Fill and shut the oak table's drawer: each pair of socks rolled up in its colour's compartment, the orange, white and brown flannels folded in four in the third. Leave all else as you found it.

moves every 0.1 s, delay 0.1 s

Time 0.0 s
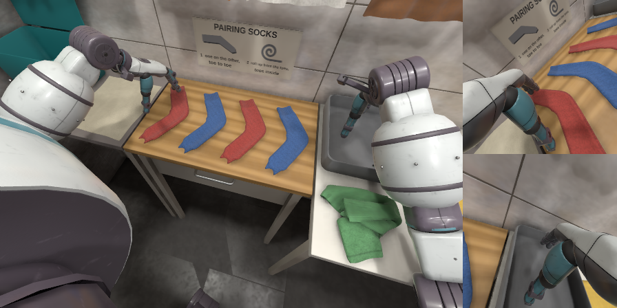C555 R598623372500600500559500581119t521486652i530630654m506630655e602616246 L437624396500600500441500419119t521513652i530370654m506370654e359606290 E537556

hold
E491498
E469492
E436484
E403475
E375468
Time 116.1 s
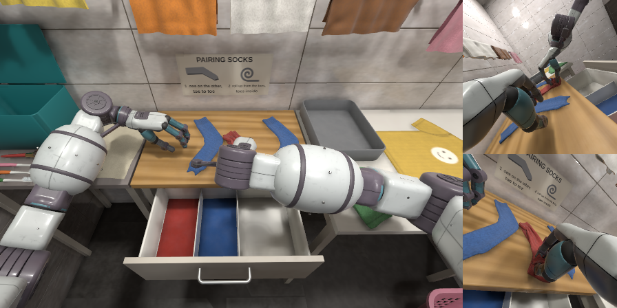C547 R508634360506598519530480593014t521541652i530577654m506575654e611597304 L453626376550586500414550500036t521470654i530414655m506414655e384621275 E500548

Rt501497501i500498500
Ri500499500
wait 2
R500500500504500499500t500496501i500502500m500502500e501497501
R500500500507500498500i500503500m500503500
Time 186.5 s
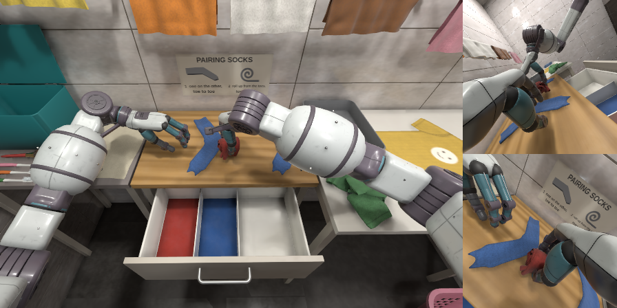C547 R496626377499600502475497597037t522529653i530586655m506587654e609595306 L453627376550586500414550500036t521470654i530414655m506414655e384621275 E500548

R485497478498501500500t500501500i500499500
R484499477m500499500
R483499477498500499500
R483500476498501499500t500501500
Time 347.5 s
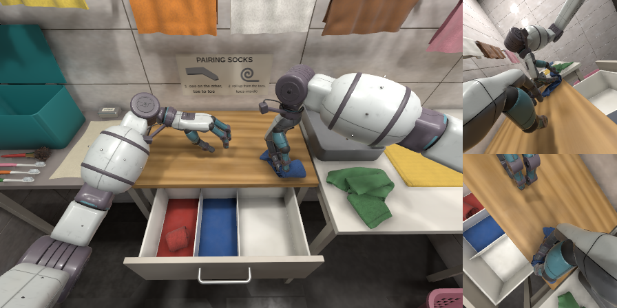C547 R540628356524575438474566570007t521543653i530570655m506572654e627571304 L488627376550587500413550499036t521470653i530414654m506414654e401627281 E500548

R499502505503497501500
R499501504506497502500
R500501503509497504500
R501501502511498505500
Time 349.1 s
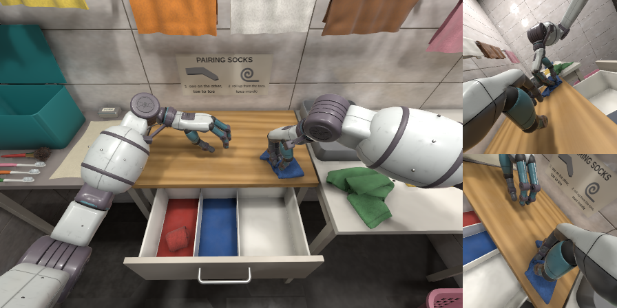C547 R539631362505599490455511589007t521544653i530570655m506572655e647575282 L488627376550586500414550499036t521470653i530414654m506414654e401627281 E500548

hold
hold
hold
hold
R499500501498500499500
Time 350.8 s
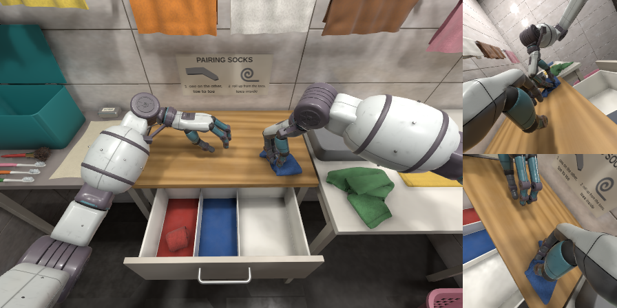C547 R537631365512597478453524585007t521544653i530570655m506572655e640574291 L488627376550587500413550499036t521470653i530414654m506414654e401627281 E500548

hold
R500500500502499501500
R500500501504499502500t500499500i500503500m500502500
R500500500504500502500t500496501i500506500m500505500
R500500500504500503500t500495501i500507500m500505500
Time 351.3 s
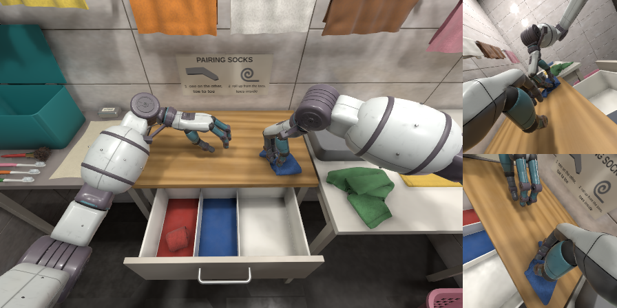C547 R537631365510598483452520586011t521542653i530573655m506574655e641575289 L488627376550586500414550499036t521470653i530414654m506414654e401627281 E500548

R500500501504500503500t500495500i500505500
R500500501504500502500t500497500
Rt500499500
hold
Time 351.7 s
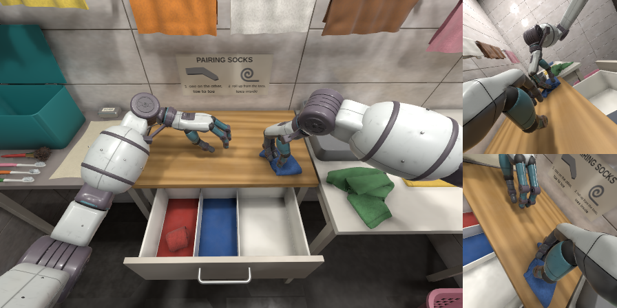C547 R537631366507599487452514587019t521538653i530578655m506577655e643575287 L488627376550586500414550499036t521470653i530414654m506414654e401627281 E500548

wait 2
R500500500
R500500500502500502500t500498500i500502500m500503500e504497497
R499499501506500504500
R500498501509500505500t500498500i500503500m500503500
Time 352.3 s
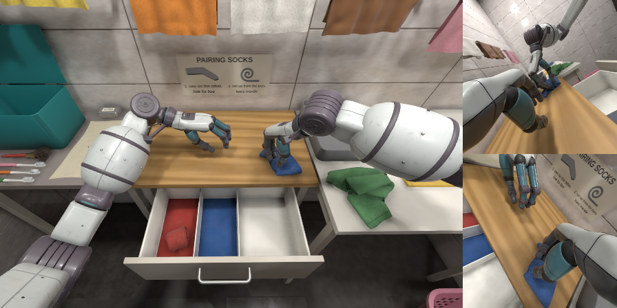C547 R537631366505599489452512587021t521537653i530579655m506579655e644575285 L488627376550586500414550499036t521470653i530414654m506414654e401627281 E500548

R500497501510500505500t500497500i500503500m500503500
R499499500510500506500
R499499501510500506500t500496500i500503500m500503500
R499499501511500506500t501498500
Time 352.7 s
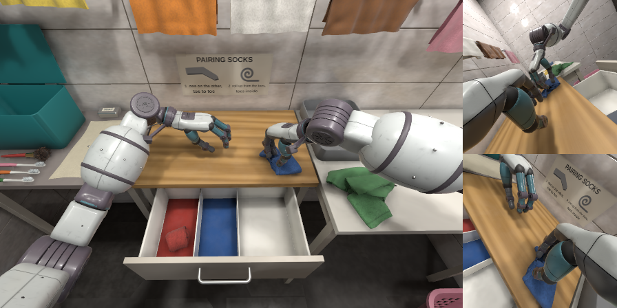C547 R536630367497600503451496587028t521534653i530582655m506582655e648576279 L488627376550586500414550499036t521470653i530414654m506414654e401627281 E500548

R500498502512501506500t501496500i500504500m500504500
R499498502512500507500t500498500i500502500m500502500
R499498502513500507500t500495500i500505500m500504500
R500499501510500506500t500495500m500504500
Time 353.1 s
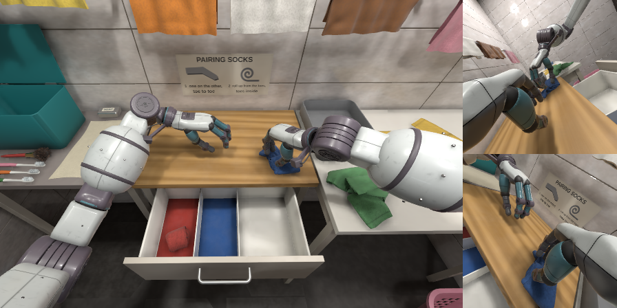C547 R535629369487597523453474585036t521530653i530586655m506586655e651579271 L488627376550586500414550499036t521470653i530414654m506414654e401627281 E500548

R499500500505500503500
hold
hold
hold
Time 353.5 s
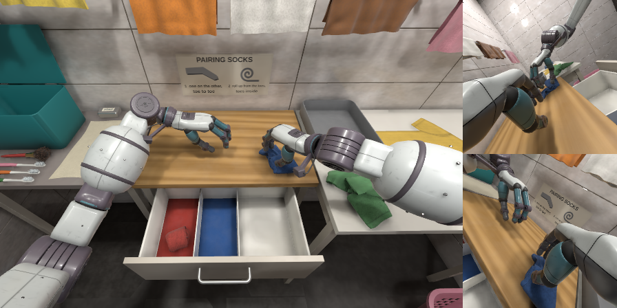C547 R535629369485595527454469583043t521526653i530589655m506589655e652581269 L488627376550586500414550499036t521470653i530414654m506414654e401627281 E500548

R502497499500501500500
R503492498500503500500
R502490498500504500500
R502491497500504500500t500501500
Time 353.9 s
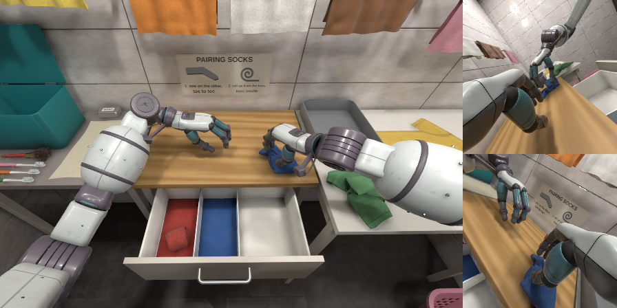C547 R536626369486595527457469585043t521526653i530589655m506589655e652580268 L488627376550587500414550499036t521470653i530414654m506414654e401627281 E500548

R503495495499505500500
R506499493498506499500
R506501491497507498500
R506501491497507498500e500498500
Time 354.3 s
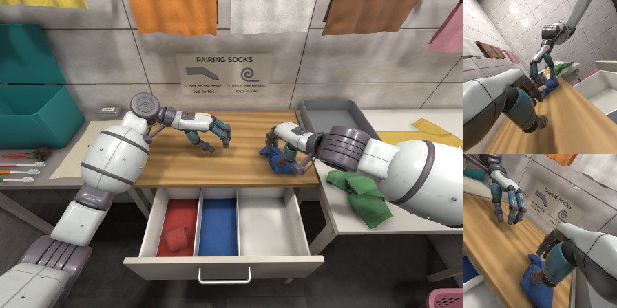C547 R538625366489596526464472589042t521526653i530589655m506589655e653581267 L488627376550586500414550499036t521470653i530414654m506414654e401627281 E500548

R505501492496507498500
R506501492496507499500
R506502491496507499500
R506502492496507498500i500501500
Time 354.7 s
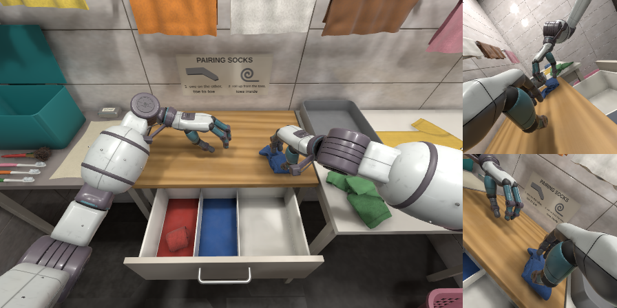C547 R540626362493597522473477594042t521527653i530589655m506589655e653581267 L488627376550586500414550499036t521470653i530414654m506414654e401627281 E500548

R505503493494507498500
R504506494492507498500t500499500m500501500
R504507495491507498500
R503507495491507498500i500501500
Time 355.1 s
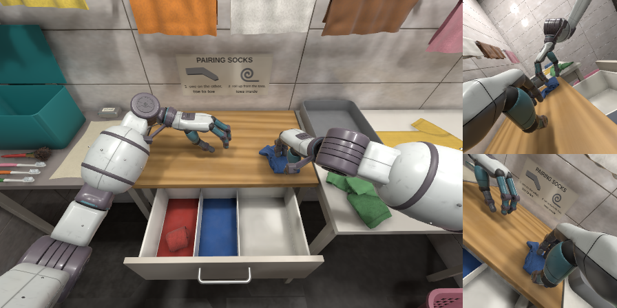C547 R542628359496599514481486597043t521526653i530590655m506590655e651582270 L488627376550587500413550499036t521470653i530414654m506414654e401627281 E500548

R502508497492505498500
R501509499494503498500t500499500i500501500m500501500
R500509501495501499500
R499509501495501499500
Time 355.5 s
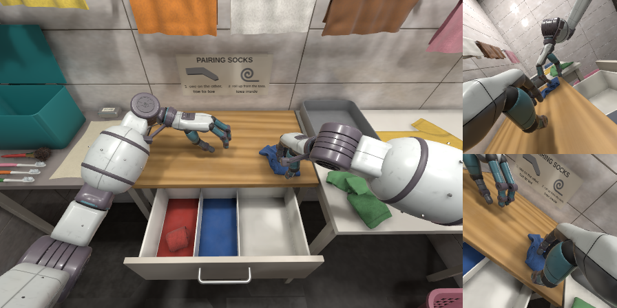C547 R543631358499600504487496599045t521526653i530591655m506591655e649583273 L488627376550587500413550499036t521470653i530414654m506414654e401627281 E500548

R499506501
hold
R500502499
hold
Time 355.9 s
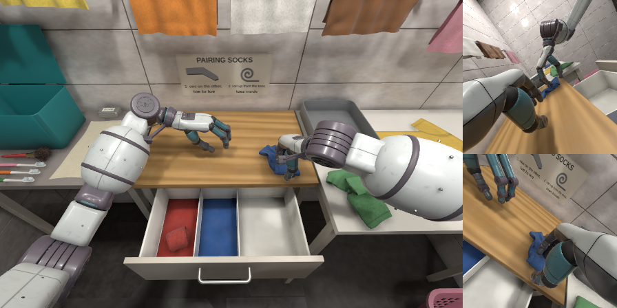C547 R543633358500600500488500599045t521525653i530591655m506591654e648584274 L488627376550587500413550499036t521470653i530414654m506414654e401627281 E500548

Rm501500500
hold
hold
hold
Rm500501500
hold
hold
hold
hold
Rm499500501
Ri500501500
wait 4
Ri501500500
R501502497t500499500
R500503493
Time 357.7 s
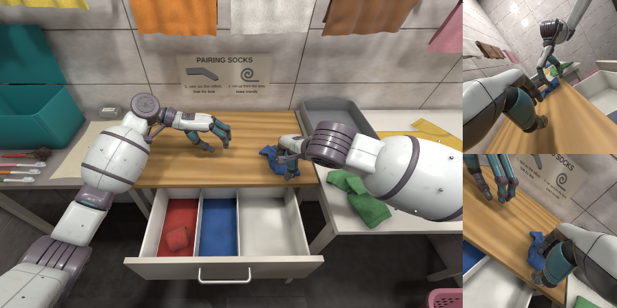C547 R543633358500600501488499599046t521525653i530592655m505592655e648584274 L488627376550587500414550499036t521470653i530414654m506414654e401627281 E500548

R500503489500501500500i500501500m501501500
R500503487t500499500m501501499
R500504486502501501500t500498500i500501500m501502499
R500505486505501501500
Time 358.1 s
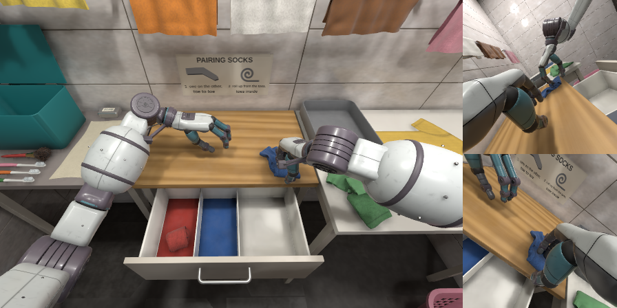C547 R543633354500600502489498599048t521524653i530593655m506593654e649584271 L488627376550586500414550499036t521470653i530414654m506414654e401627281 E500548

R500505486507501501500t500498500i499501500m500502500
R500506486508501501500
R500505488506501500500
hold
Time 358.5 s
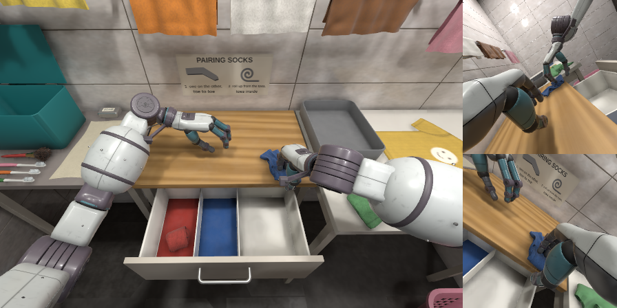C547 R543634349498599513491487599053t521522653i530595655m506596654e652586265 L488627376550586500414550499036t521470653i530414654m506414654e401627281 E500548

R500503498500500500500m499499501
Rm499498501
Ri500498500
Rm500498500
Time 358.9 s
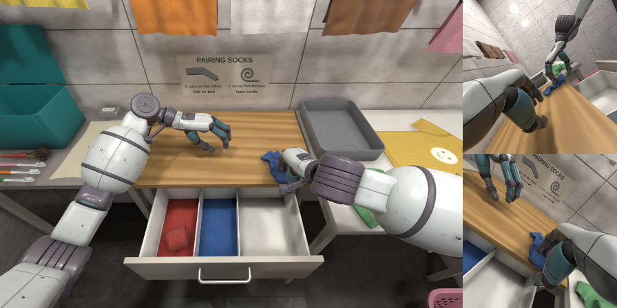C547 R543634348499599514491486599053t521522653i529595655m505595655e652586264 L488627376550586500414550499036t521470653i530414654m506414654e401627281 E500548

hold
Ri501498500m501498500
R500504498502500500500
R500505495507500501500
R500507492511501501500t500499500
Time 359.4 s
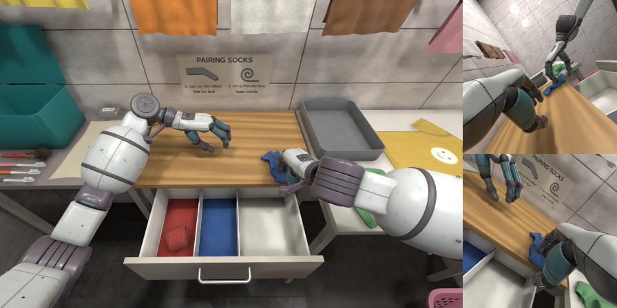C547 R543635348498598519491481598052t521522653i530595655m506595655e653587262 L488627376550586500414550499036t521470653i530414654m506414654e401627281 E500548

R500508491513501501500e505506482
R500508492513501501500m500499500
R500508493513500501500i499499500
R500508493513500501500m500499499
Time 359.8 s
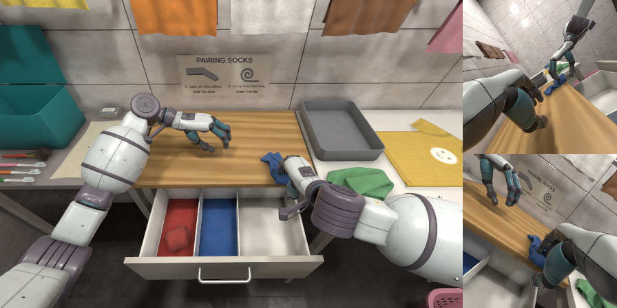C547 R543637345497592540493460591054t521521653i530595655m506596655e654590255 L488627376550586500414550499036t521470653i530414654m506414654e401627281 E500548

R500508494512500501500
R500508494512500501500i500499499
R500507494512500501500
R500507494512500501500
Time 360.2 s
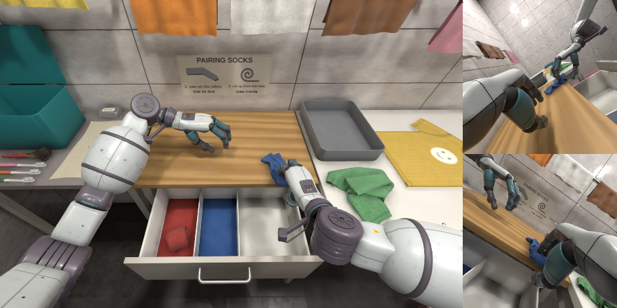C547 R543639344496583555494444583054t521521653i530596654m506596654e654594248 L488627376550586500414550499036t521470653i530414654m506414654e401627281 E500548

R499507495512500501500i500498500m499498500
R499507495512500501500m500498500e498510489
R500507494512500501500m500498500e498508490
R500507494512500501500t500501500i500500501m500499500
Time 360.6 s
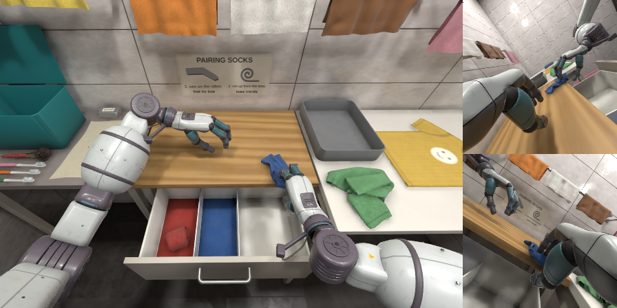C547 R543640342495574567495432573054t521521653i530596654m506596654e653598243 L488627376550587500414550499036t521470653i530414654m506414654e401627281 E500548

R500507494512500501500t501505499i500498500
R500506495509500501500t501500500i500499500m500498500
Rt500503500i500497500m500498500
Rt500498501m500497500
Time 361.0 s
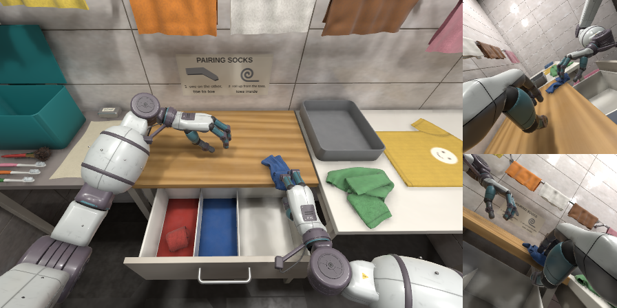C547 R543642341494564576496424564052t521524653i530596655m505597655e652601240 L488627376550586500414550499036t521470653i530414654m506414654e401627281 E500548

Rt500499500i500497500
Rt500498500i500497500
R500499500i500496499m501496499
R500496500
R500494501
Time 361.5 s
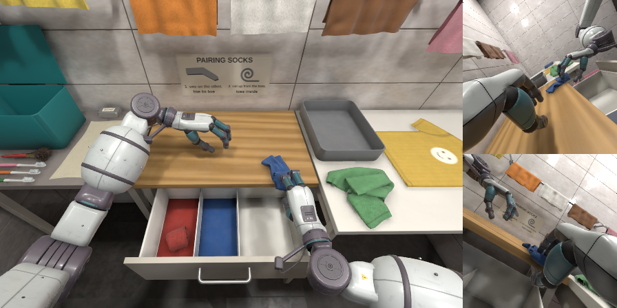C547 R543641341494564576496424564052t521522653i530595655m506595655e652601240 L488627376550587500413550499036t521470653i530414654m506414654e401627281 E500548

R500493502
R500494503
R500497503
R500500504i500501500m499501500
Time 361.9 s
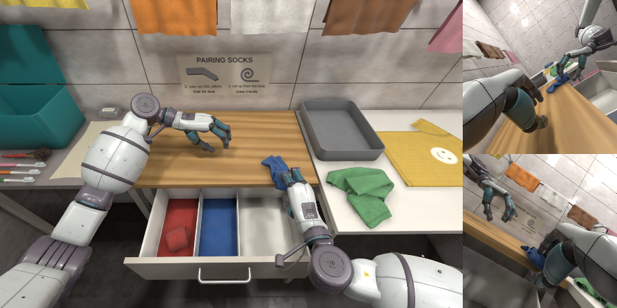C547 R543639342494565576496424565050t521522653i530592654m506593654e653600240 L488627376550587500413550499036t521470653i530414654m506414654e401627281 E500548

R500501504
R500502503i500502501
R500504501
R500507500m500501500
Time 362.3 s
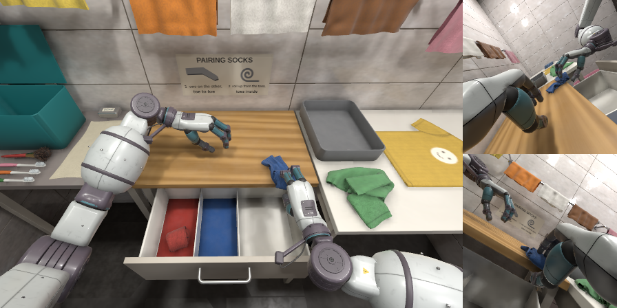C547 R543639343494565576496424565052t521522653i530594655m505594654e652601241 L488627376550587500413550499036t521470653i530414654m506414654e401627281 E500548

R500508500
R500506499i500499500m500500501
R499503497
R500501496t500501500i500498500m501500500
